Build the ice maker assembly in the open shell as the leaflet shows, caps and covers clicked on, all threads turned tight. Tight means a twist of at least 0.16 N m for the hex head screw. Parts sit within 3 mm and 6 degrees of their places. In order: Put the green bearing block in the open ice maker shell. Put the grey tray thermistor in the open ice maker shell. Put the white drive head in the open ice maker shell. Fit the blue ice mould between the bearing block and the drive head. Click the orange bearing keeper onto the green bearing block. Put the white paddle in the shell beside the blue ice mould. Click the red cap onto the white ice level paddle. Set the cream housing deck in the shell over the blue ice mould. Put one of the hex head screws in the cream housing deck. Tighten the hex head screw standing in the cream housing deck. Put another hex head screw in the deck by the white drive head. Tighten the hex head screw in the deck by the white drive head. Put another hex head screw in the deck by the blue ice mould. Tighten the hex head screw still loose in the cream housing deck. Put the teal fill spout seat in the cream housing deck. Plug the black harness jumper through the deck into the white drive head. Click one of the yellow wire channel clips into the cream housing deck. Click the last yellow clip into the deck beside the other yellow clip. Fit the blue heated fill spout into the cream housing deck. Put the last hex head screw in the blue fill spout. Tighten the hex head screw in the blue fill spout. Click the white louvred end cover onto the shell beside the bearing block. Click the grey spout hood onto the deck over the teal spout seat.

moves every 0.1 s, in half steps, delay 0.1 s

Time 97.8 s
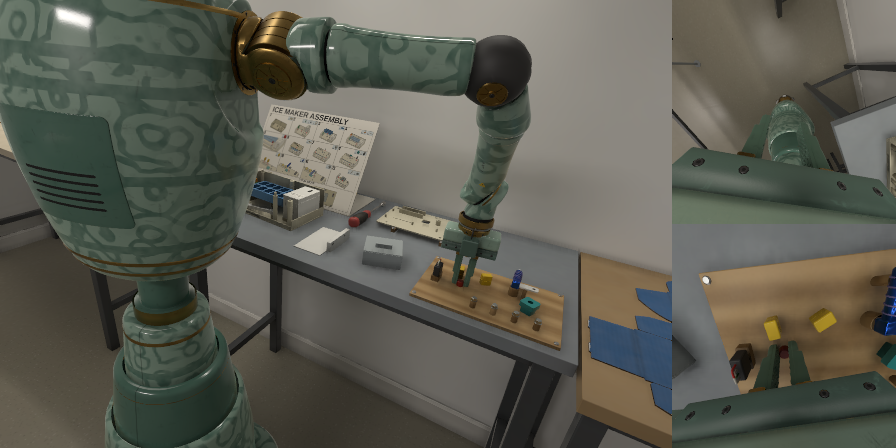C526 R580614434500600501592501461014e557504393 L343580507500600500592500539038e289509462

R492442506500498500500
R479422514500492500500
R448424533500482500500
R414436554500472500500e492482488
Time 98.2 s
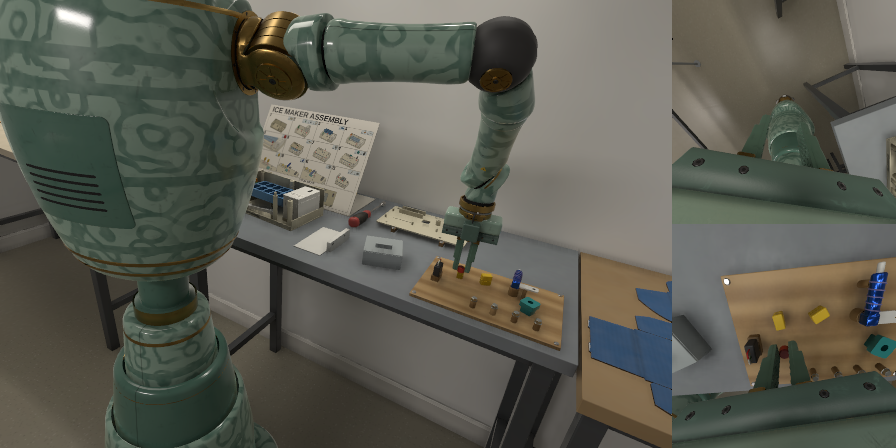C526 R578601436500600501593500465014e555496388 L343580507500600500592500539038e289509462

R395452566499466501500e500502500
R391460571499462501500
R388468571501462501500
R387474572501462501500
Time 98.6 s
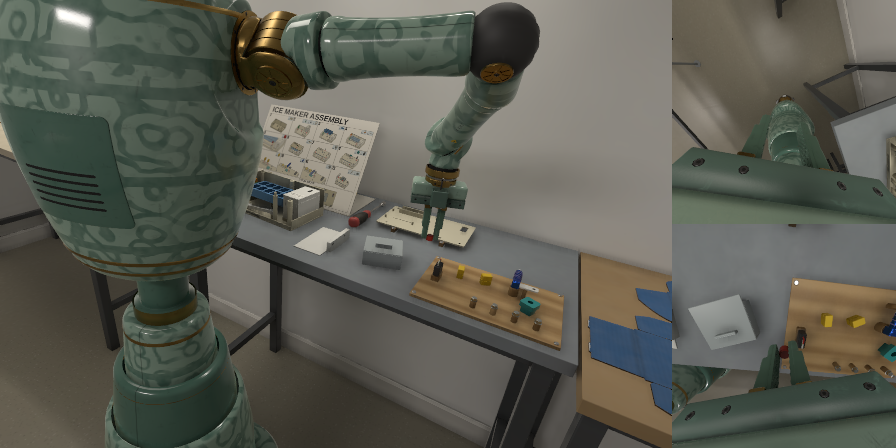C526 R553591451500600500600500492014e556497390 L343580507500600500592500539038e289509462

R387478572500462500500
R387480572500462500500
R387480572500462500500
R387482572499462501500
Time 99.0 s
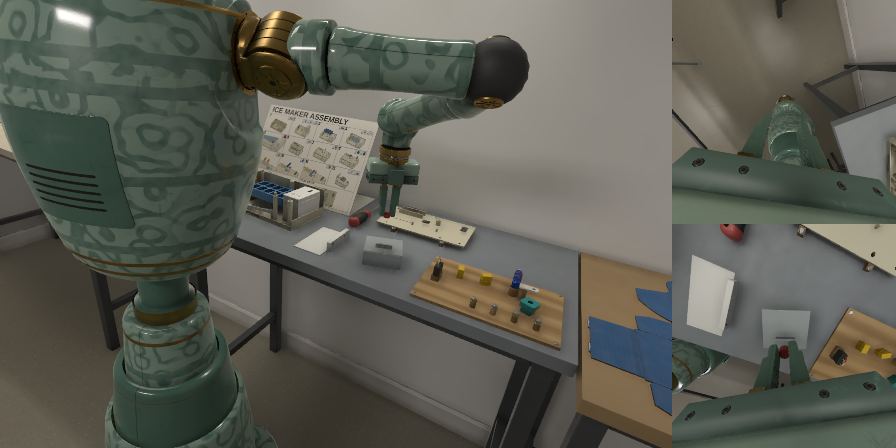C526 R533587464501600500599499516014e559511403 L343580507500600500592500539038e289509462

R387484572499462501500e496584613
R387488572500462500500
R385488571500462500500
R385490571500462500500
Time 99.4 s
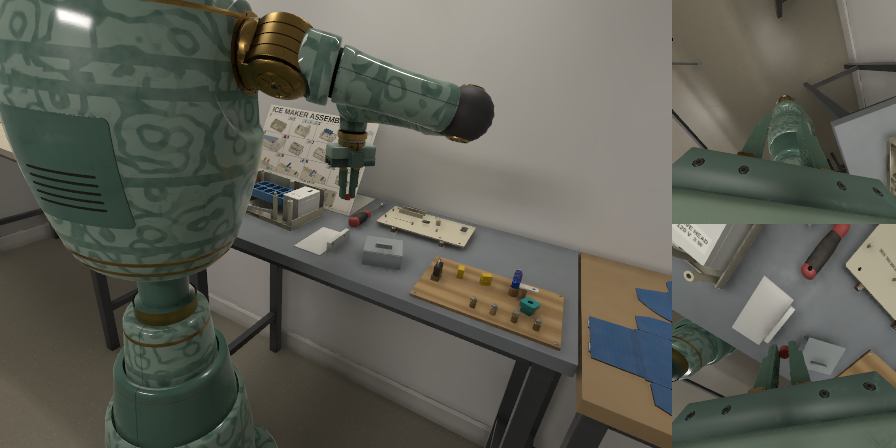C526 R506584481500600500589500545014e556528429 L343580507500600500592500539038e289509462

R385492571501462501500
R385496571501462501500
R387498570501464501500
R388502568500464500500
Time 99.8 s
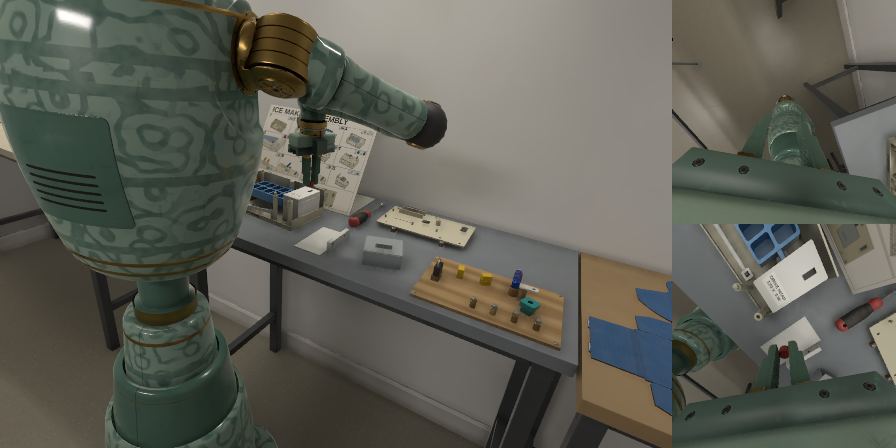C526 R483583496500600500574500568014e542534456 L343580507500600500592500539038e289509462

R395510564501466501500e409528587
R407524556501468501500e413536561
R441550535501480501500e439548522
R476574514501492501500
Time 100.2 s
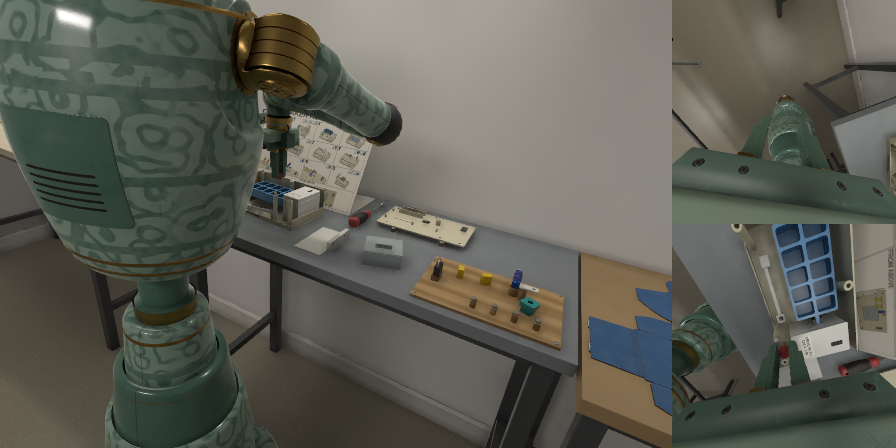C526 R464588507501600499558500582014e525541470 L343580507500600500592500539038e289509462

R497580500
R503570497
R503550497
R501532499
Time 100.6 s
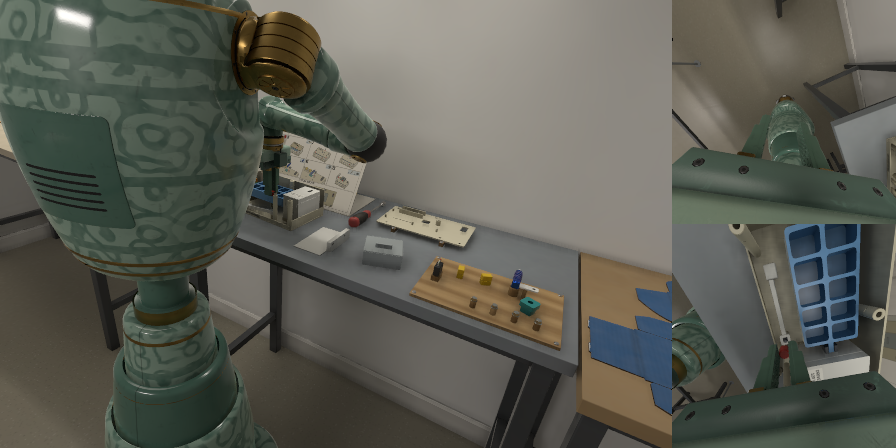C526 R464602508500600500557500582014e522550466 L343580507500600500592500539038e289509462

R501516499
hold
hold
hold
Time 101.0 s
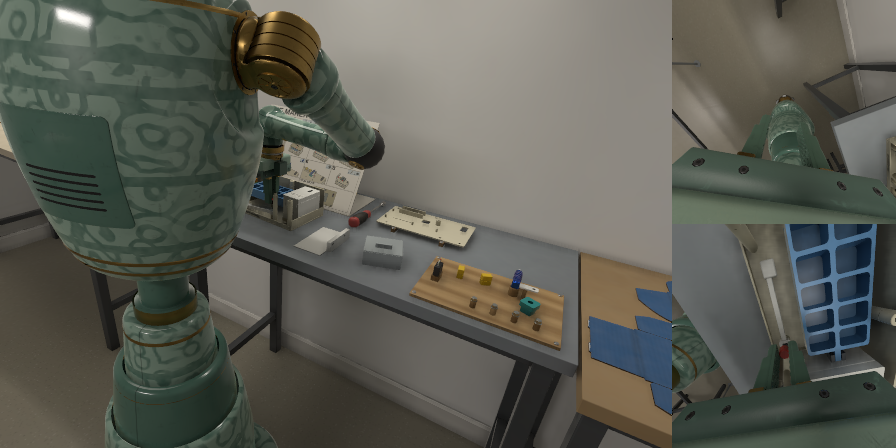C526 R464604507500600500558500582014e522551465 L343580507500600500592500539038e289509462

hold
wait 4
R503506497506500497500
R504510496510500493500
R505512494511500491500
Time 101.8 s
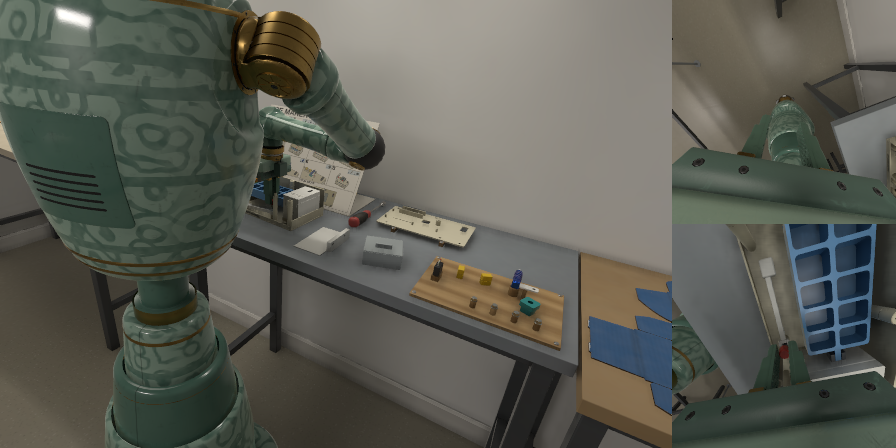C526 R464605507503600504557495582014e522552464 L343580507500600500592500539038e289509462

R504510496511498494500
R503512497507500495500
R500510497
R500506500
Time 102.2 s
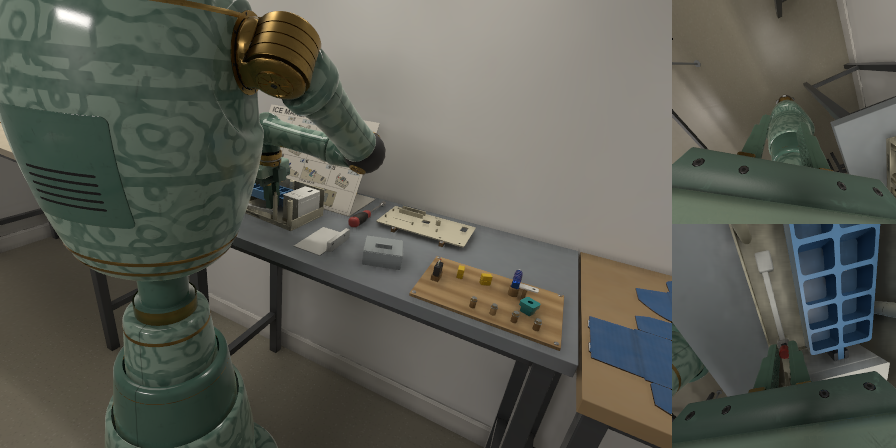C526 R465608506506599508557490581014e522553463 L343580507500600500592500539038e289509462

hold
R503500503
R503500503
R503500506
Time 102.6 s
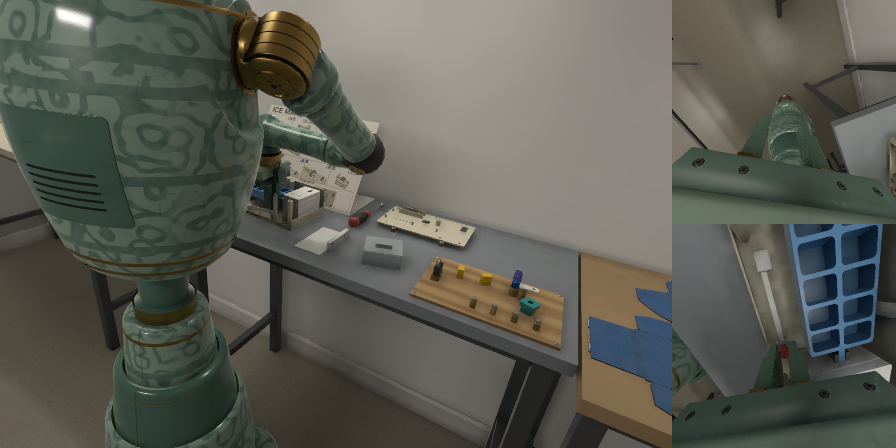C526 R465608507506600508557490581014e522553463 L343580507500600500592500539038e289509462

R503500506
R503502506499500501500
R504504504497500503500
R503504503494500503500
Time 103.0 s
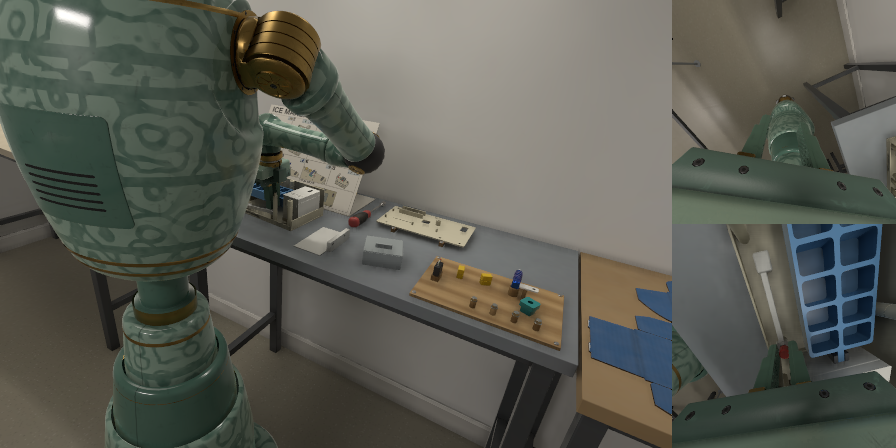C526 R465608507504600506557493582014e522553463 L343580507500600500592500539038e289509462

R501506501493500505500
R501506499492500506500
R501506499492500506500
R501506499
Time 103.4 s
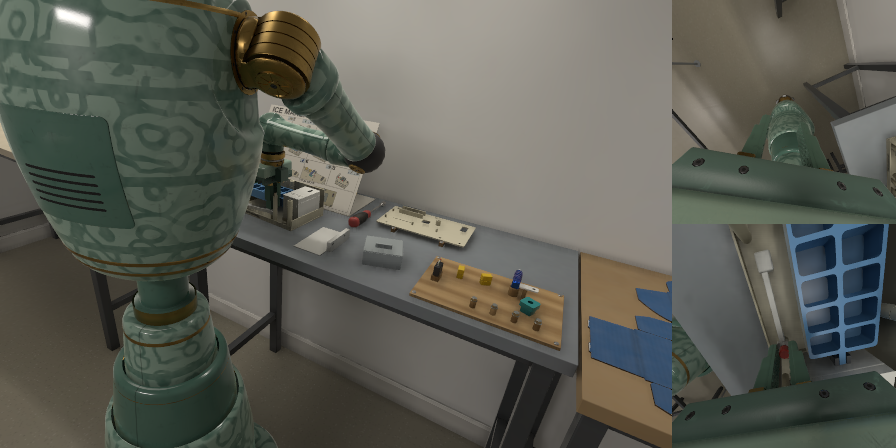C526 R465608507500600500558500582014e522553463 L343580507500600500592500539038e289509462

hold
hold
hold
R500504500
R501508499
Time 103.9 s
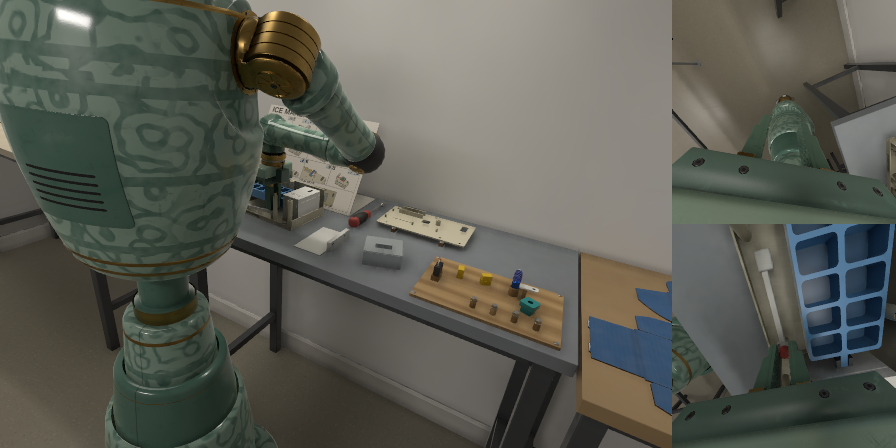C526 R465609507500600500557500582014e522553463 L343580507500600500592500539038e289509462

R501514499
R501520499
R501528499e491520489
R501532499
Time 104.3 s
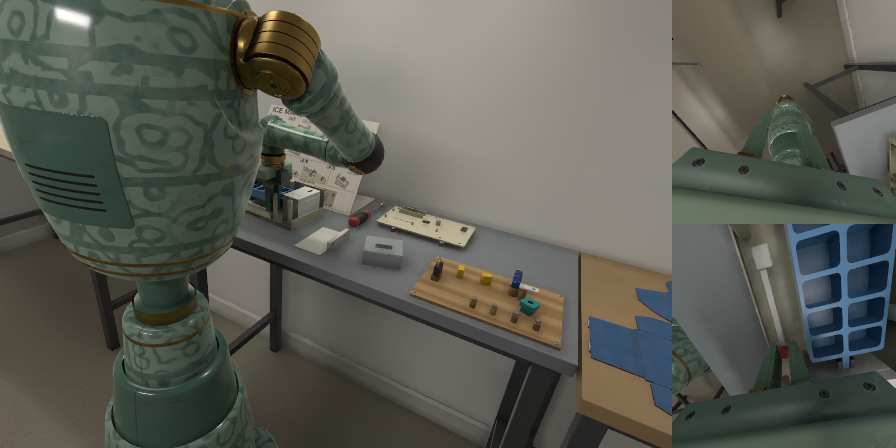C526 R465610507500600500558500582014e521554462 L343580506500600500592500539038e289509462

hold
hold
R501530499
R501534499
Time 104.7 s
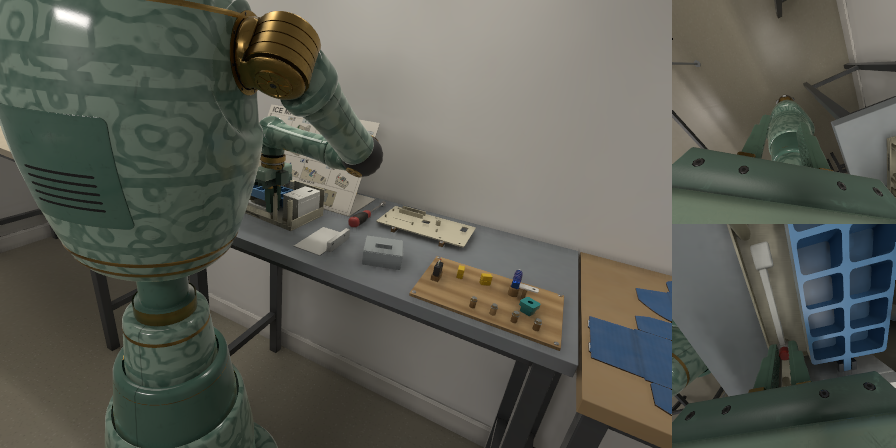C526 R465610507500600500557500582014e521555462 L343580506500600500592500539038e289509462

R501536499
hold
R502502504
hold
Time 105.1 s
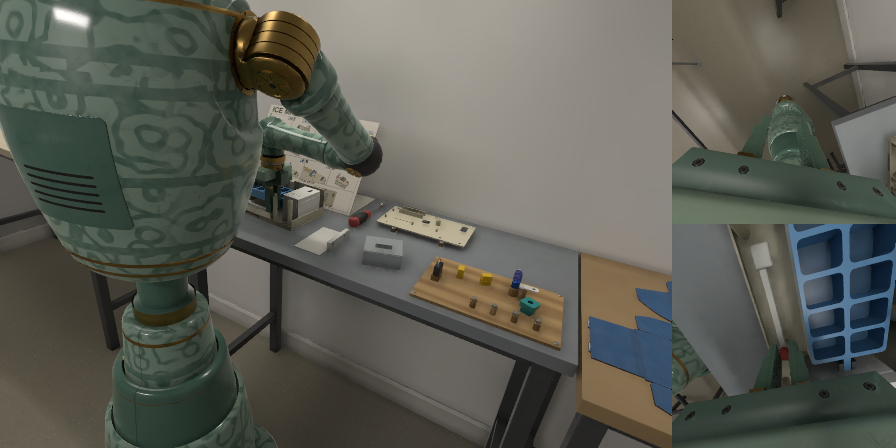C526 R465610507500600499557500582014e521555462 L343580506500600500592500539038e289509462

hold
hold
hold
R500498497
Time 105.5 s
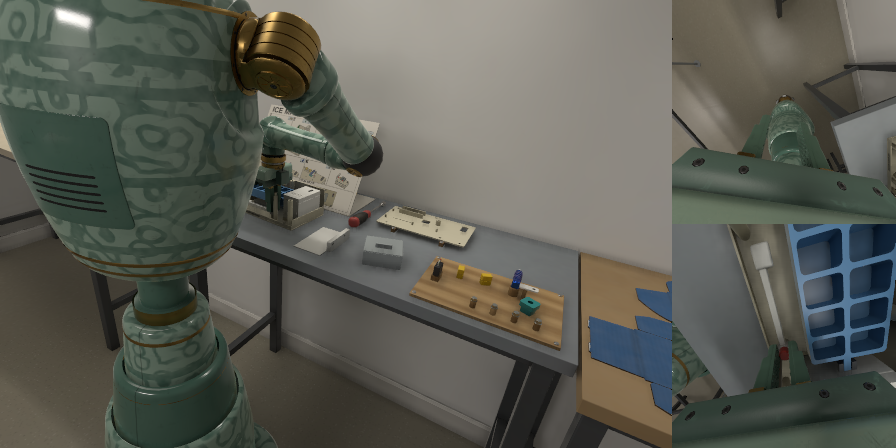C526 R465610508500600500557500582014e521554462 L343580507500600500592500539038e289509462

R500494494
hold
R500494494
hold
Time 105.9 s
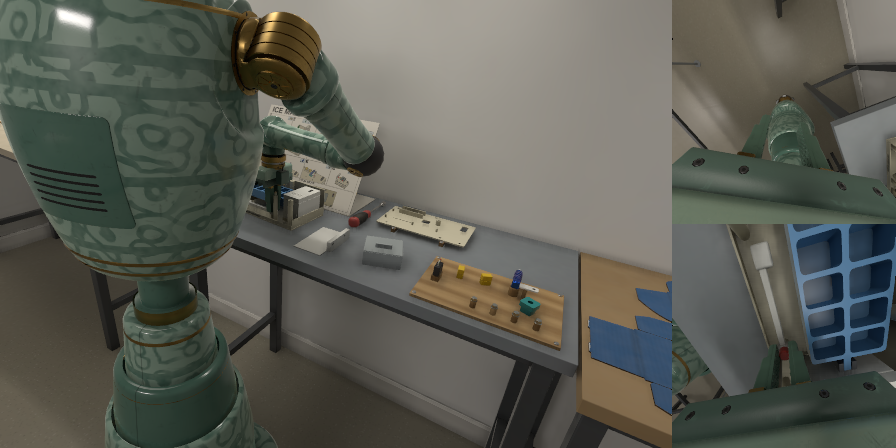C526 R465610507500600499557500582014e521554462 L343580507500600500592500539038e289509462

hold
R500496500
R500494500
hold
hold
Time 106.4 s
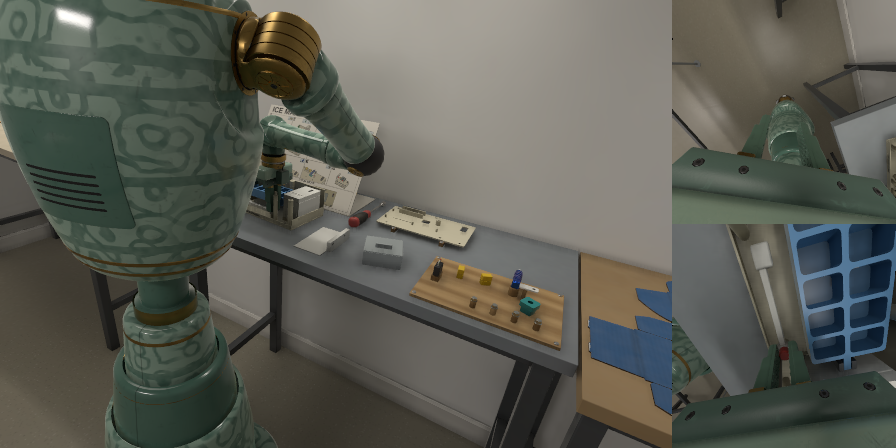C526 R465610507500600499557501582014e521554462 L343580507500600500592500539038e289509462

hold
R500500500
R500502500501500499510
R500502500501500499508
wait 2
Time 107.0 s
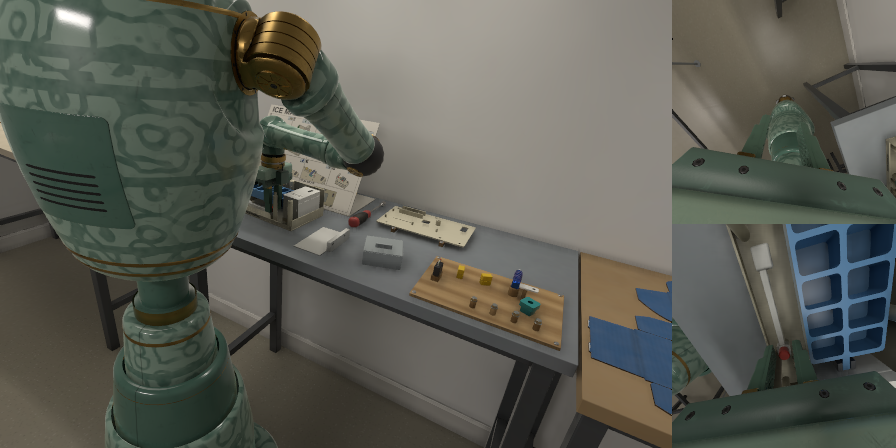C526 R465610507500600500557500582022e521554462 L343580507500600500592500539038e289509462

R501498499
R501486499
R500470500
R500444500
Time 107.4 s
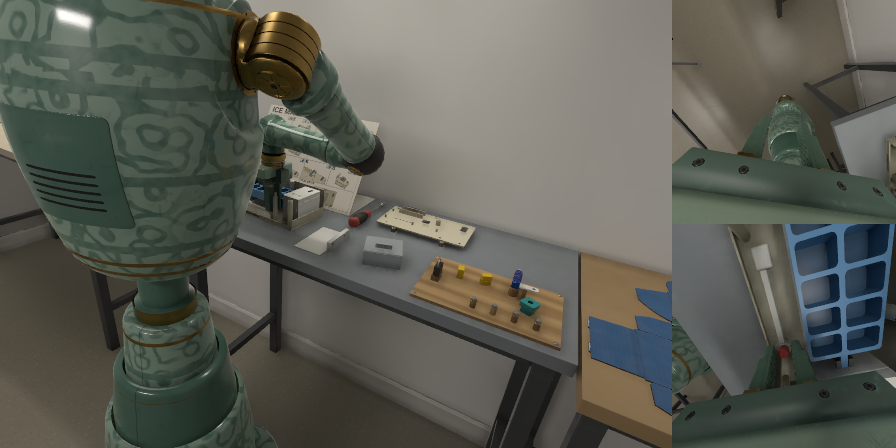C526 R465606507500600500557500582022e522553463 L343580507500600500592500539038e289509462

R501422499
R514404497500502500500
R534402496500508500500
R572432493499518499500e559450481
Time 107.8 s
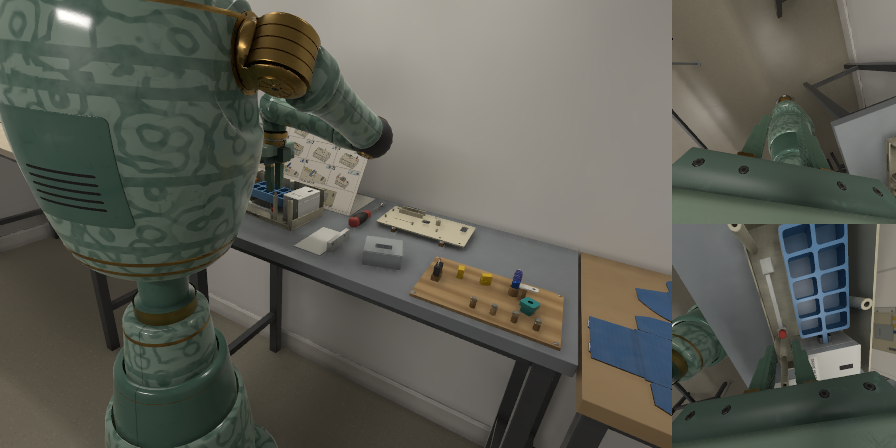C526 R468589506500600501559499581022e528541467 L343580507500600500592500539038e289509462

R607470487497528500508e572472446
R627494484499532501500e576482423
R631502485500532500500e569482417
R630506486500532500500e558482417
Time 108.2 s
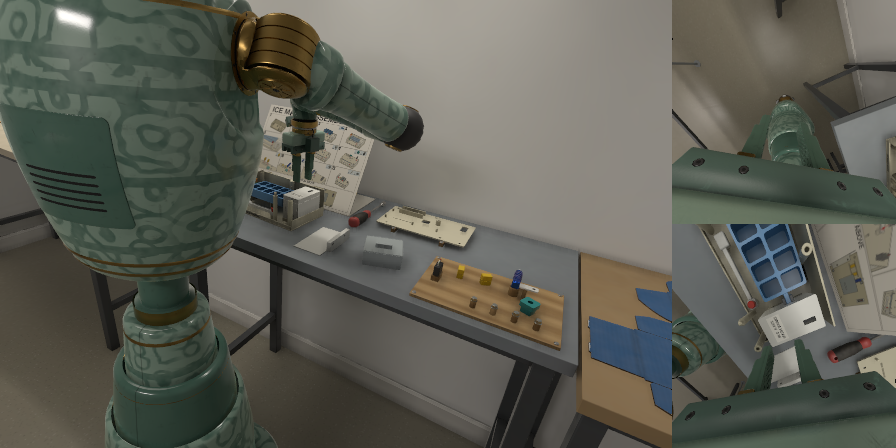C526 R492585504500600500575500566030e543536453 L343580507500600500592500539038e289509462

R628510485499532499500e549482420
R628512485499532499500e542482425
R628512485500532500500
R628516485501532499500
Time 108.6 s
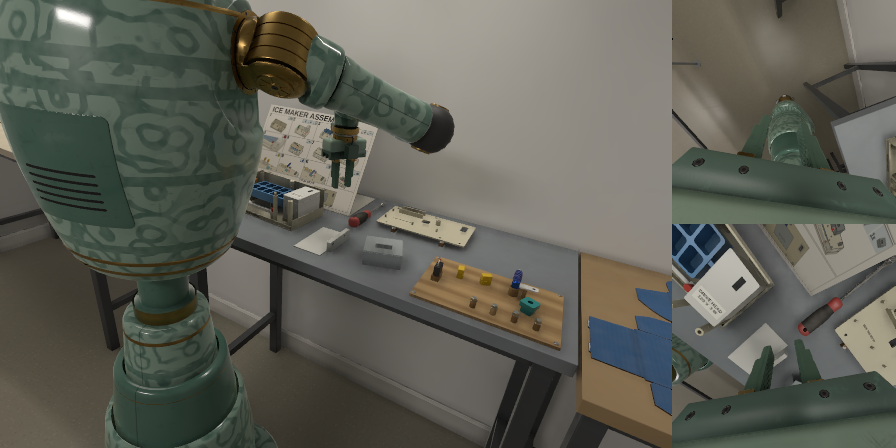C526 R519588501500600500588500547030e552532437 L343580507500600500592500539038e289509462

R627518484501532499500
R625518485499534499500
R627520487499532499500
R625524485501532499500
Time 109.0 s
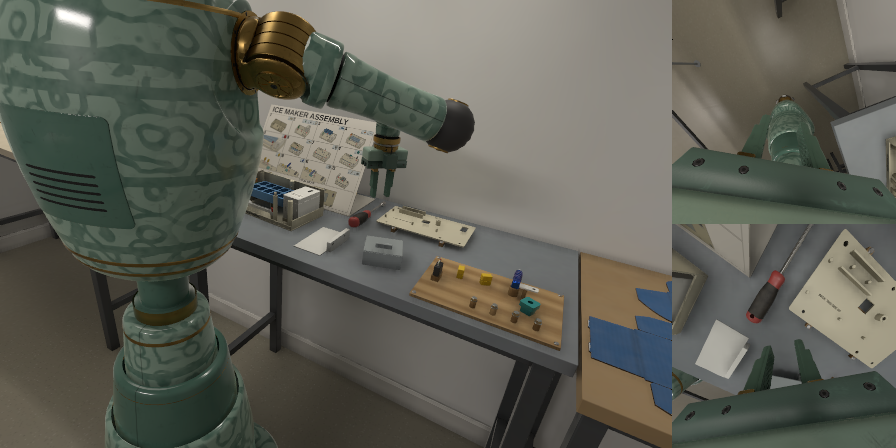C526 R545591498500600499597500525030e556529427 L343580507500600500592500539038e289509462

R623526485501532499500
R614526486501528499500
R600526489501524499500
R580528493499520499500
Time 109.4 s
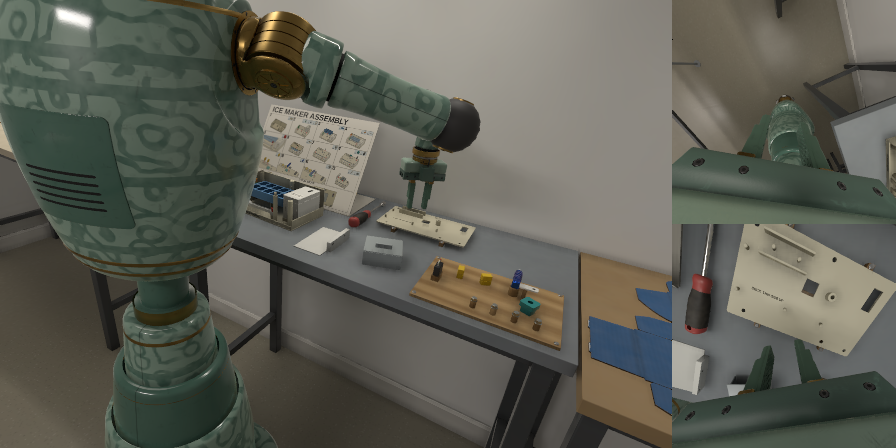C526 R569597495500600500600500505030e556529425 L343580507500600500592500539038e289509462

R559528495499516499500
R537524496501510499500
R518518498
R506510500
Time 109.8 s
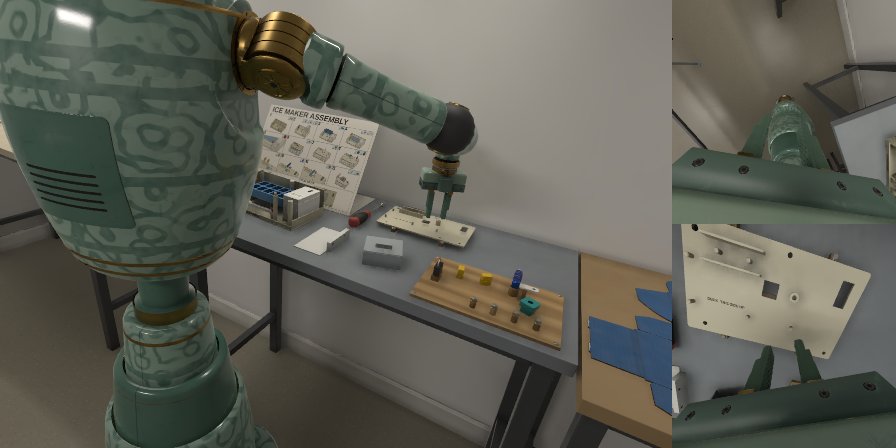C526 R579602494500600500600500497030e555531428 L343580507500600500592500539038e289509462

hold
R497500500500502500500
hold
hold
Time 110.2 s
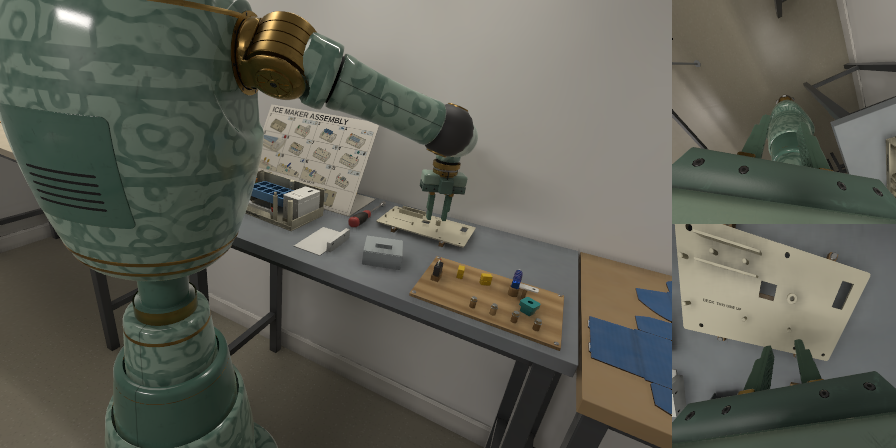C526 R579602494500600500600500496030e555531428 L343580507500600500592500539038e289509462

hold
B504499500
B511498500
B519496500
B524495500
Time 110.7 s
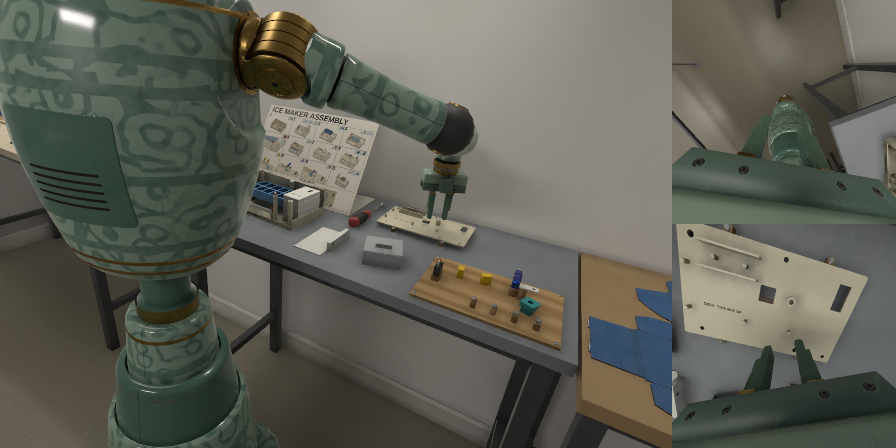C526 R581602499500600501600500496030e557531431 L346580511500600500592500539038e290509466

B526494500
B525495500
B522496500
B516497500
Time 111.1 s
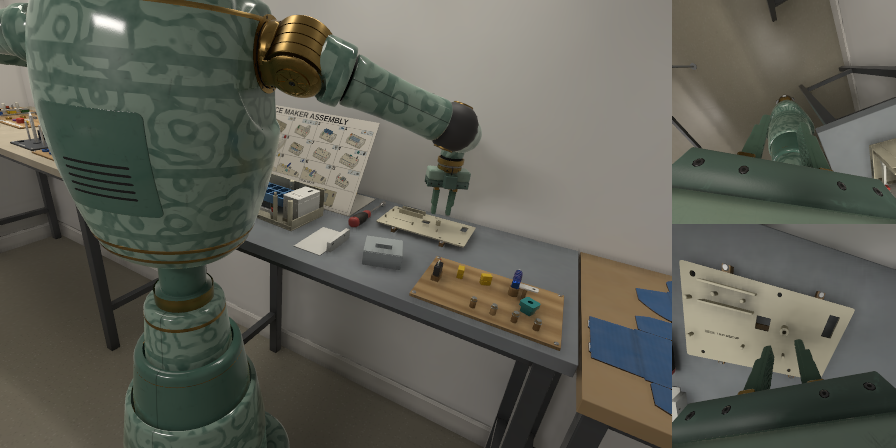C526 R585603507500600500600500496030e561531441 L350580520500600500592500539038e295509475

L499500499 B508498500
R500498497
hold
hold
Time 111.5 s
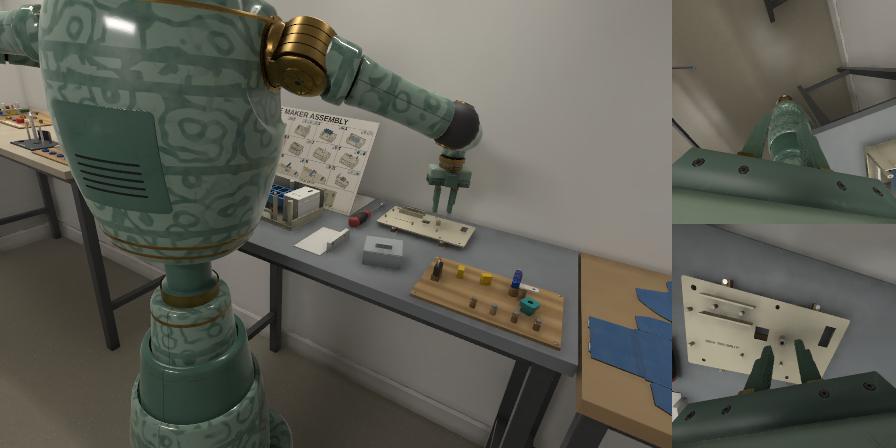C526 R586602509500600500600500496030e562531443 L351580521500600500592500539038e296509477

hold
hold
hold
hold
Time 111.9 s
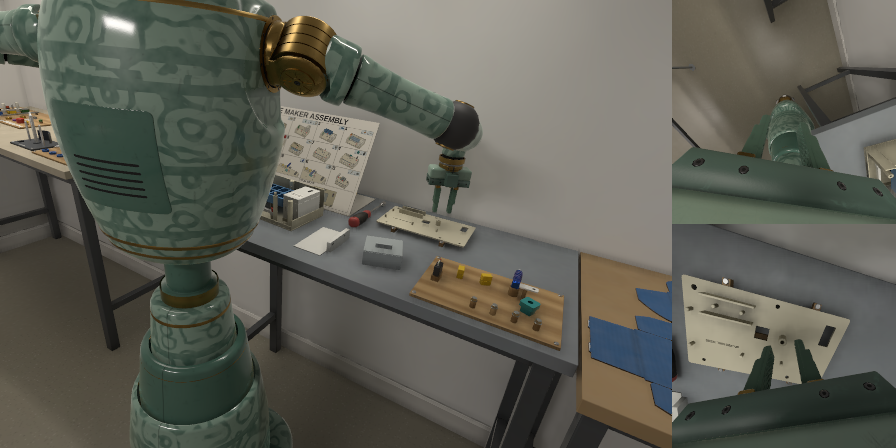C526 R586602509500600500600500496030e562531443 L351580522500600500592500539038e296509477

hold
hold
hold
hold
hold
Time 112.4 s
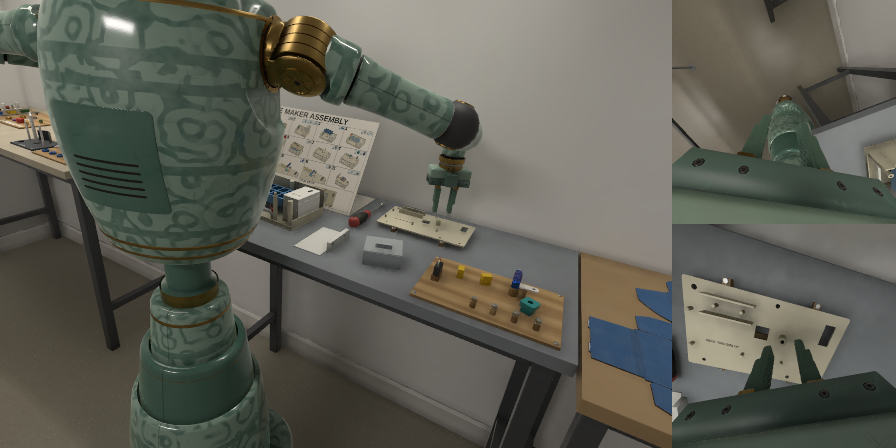C526 R586602509500600500600500496030e562531443 L351580522500600500592500539038e296509477

R499510499
R496524499
R496538499
R496544499
R497538497
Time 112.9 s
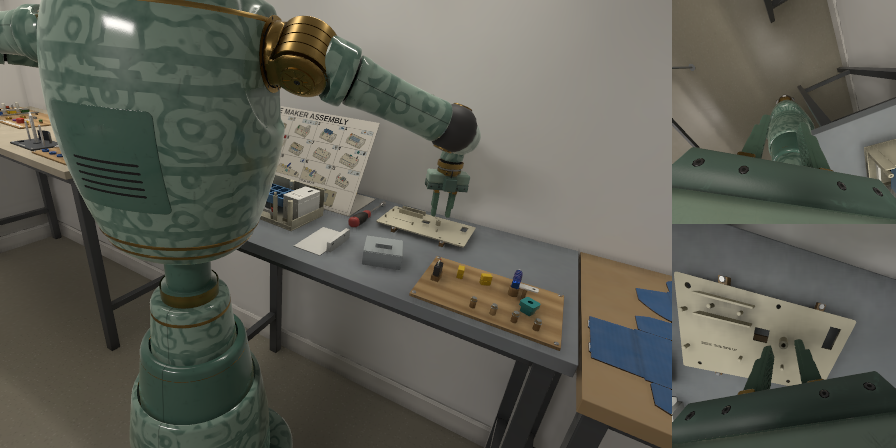C526 R585609509500600500600500496030e561534444 L351580522500600500592500539038e296509477

R499524499
R500510500
hold
hold
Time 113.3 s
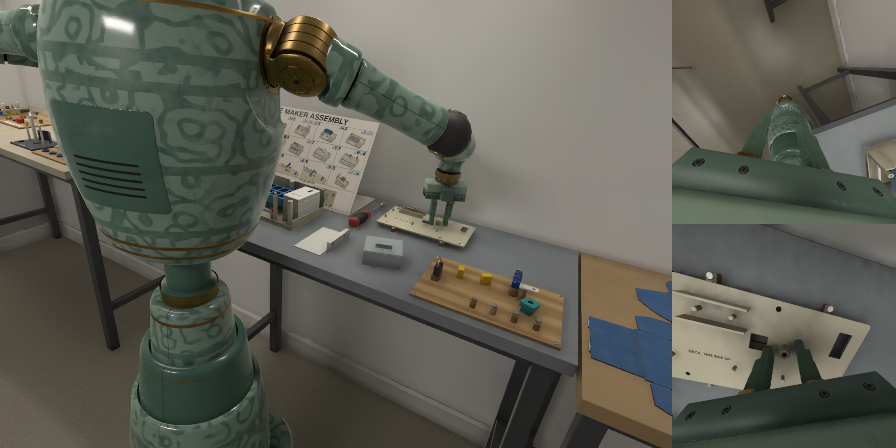C526 R585613509500600500600500496030e560536445 L351580522500600500592500539038e296509477

R501500499500500500470
hold
hold
hold
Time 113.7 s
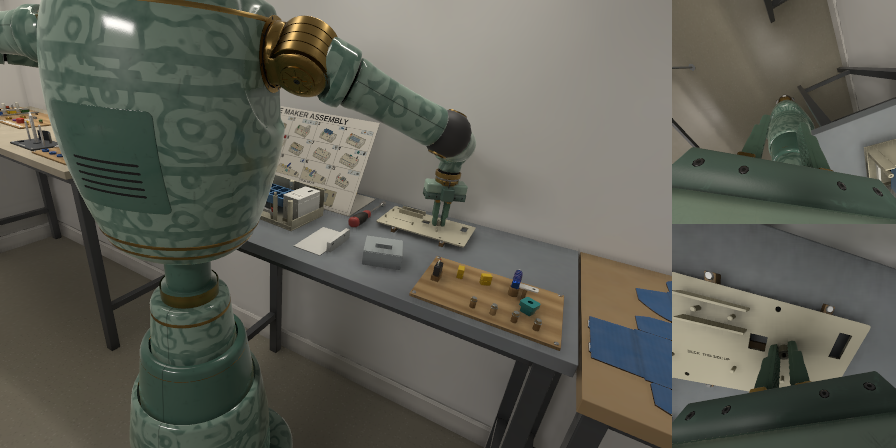C526 R585613509500600500600500496012e560536445 L351580522500600500592500539038e296509477

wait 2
R499486499
R497468497
R488442492
R475422483501498501500
R455412464
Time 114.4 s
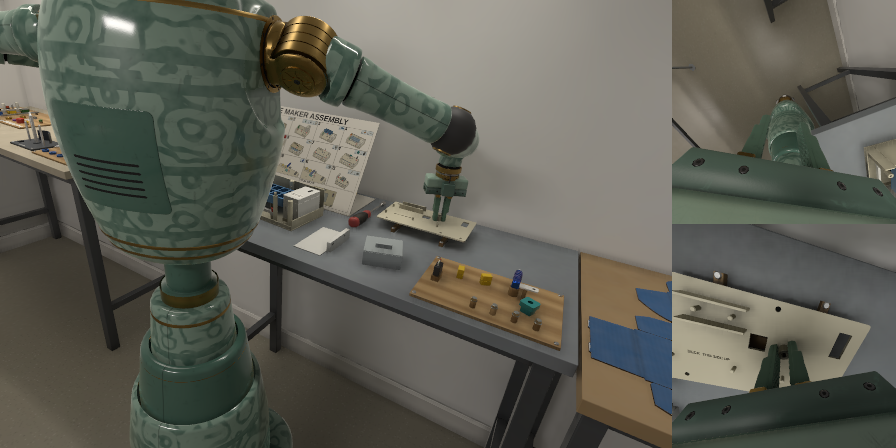C526 R584605508501600500600499496012e563530439 L351580522500600500592500539038e296509477

R433412449
R413424441499496501500
R401436442
R390446448499496504500
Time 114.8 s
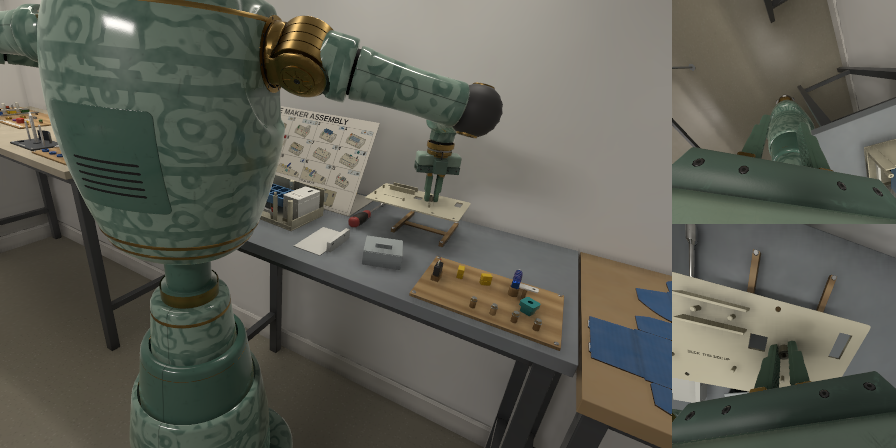C526 R569588497501600501600499499012e567517425 L351580522500600500592500539038e296509477

R384454455500496503500
R377462468500494503500
R373470481499494501500
R371476498499494501500
